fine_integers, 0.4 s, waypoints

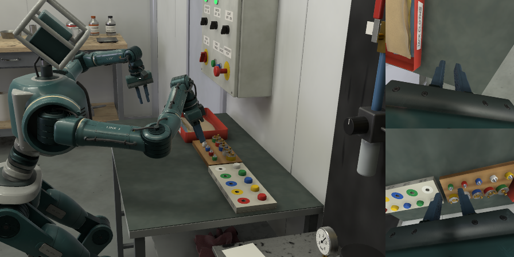R 540 -94 117, 34 -1 -94, -1 100 -1, 34. L 402 333 142, 21 0 -98, -98 0 -21, 20. Base. Camera 138 -1500 679, 24 91 -34, 97 -25 1
53971,-9393,11745,-115,27974,-100,3432,40208,33350,14249,-21092,21076,-2172,2029,0,0,0

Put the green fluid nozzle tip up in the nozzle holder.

59143,-9667,7199,-116,27973,-100,3432,40205,33338,14259,-21091,21076,-2175,2029,0,0,0
